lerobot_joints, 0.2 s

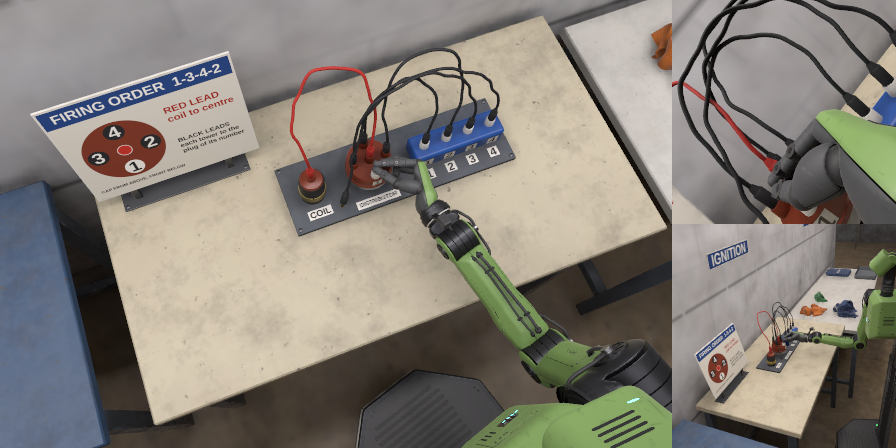R joints 4 8 98 -15 95, 627 -184 132, 81 59 -6, 59 -81 0, 0, tips 16 43 124, 24 50 126, 6 49 125, -10 40 65. Torso joints 789. Base. Camera 280 177 1242, 26 -18 -95, -59 -81 0
{"j1.pos": 4.2, "j2.pos": 7.8, "j3.pos": 98.1, "j4.pos": -15.3, "j5.pos": 95.5, "grip.pos": 0, "thumb_x.pos": 15.5, "thumb_y.pos": 42.8, "thumb_z.pos": 123.8, "index_x.pos": 23.7, "index_y.pos": 49.9, "index_z.pos": 125.6, "middle_x.pos": 6.4, "middle_y.pos": 49.2, "middle_z.pos": 124.9, "ring_x.pos": -9.8, "ring_y.pos": 40.3, "ring_z.pos": 65.5, "t1.pos": 789.2, "forward.pos": 0.0, "left.pos": 0.0, "turn_left.pos": 0.0}

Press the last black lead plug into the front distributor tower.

{"j1.pos": 4.2, "j2.pos": 7.7, "j3.pos": 98.1, "j4.pos": -15.3, "j5.pos": 95.4, "grip.pos": 0, "thumb_x.pos": 15.5, "thumb_y.pos": 47.8, "thumb_z.pos": 121.8, "index_x.pos": 22.7, "index_y.pos": 46.9, "index_z.pos": 123.6, "middle_x.pos": 6.4, "middle_y.pos": 47.2, "middle_z.pos": 122.9, "ring_x.pos": -9.8, "ring_y.pos": 40.2, "ring_z.pos": 62.9, "t1.pos": 789.2, "forward.pos": 0.0, "left.pos": 0.0, "turn_left.pos": 0.0}
